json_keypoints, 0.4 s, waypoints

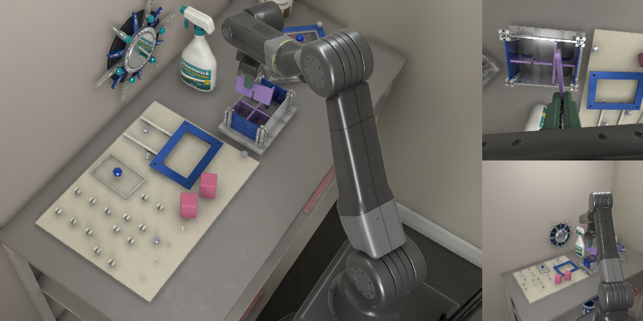R 587 -302 198, 6 1 -100, -20 98 0, 3. Base. Camera 78 642 1445, 26 -49 -83, -82 -57 8
{"arm": {"points": [579.4, -303.3, 317.4, 589.3, -313.0, 197.7, 584.7, -290.4, 197.7]}, "base": [0.0, 0.0, 0.000]}

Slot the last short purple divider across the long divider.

{"arm": {"points": [572.6, -372.7, 292.6, 582.3, -382.3, 172.9, 581.6, -362.3, 173.0]}}
